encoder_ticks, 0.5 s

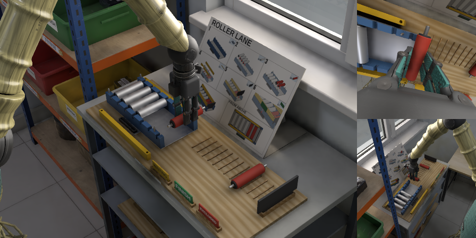R joints 147 8 -17 116 6 -30 -7, 633 -410 112, 0 0 -100, -29 -96 0, 29. Torso joints 599. Camera -384 -1183 1128, 61 48 -63, 59 -81 -5
3719,2134,1852,3367,2116,1702,1969,29,599

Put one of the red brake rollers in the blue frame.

3719,2052,1943,3391,2165,1710,2040,21,599
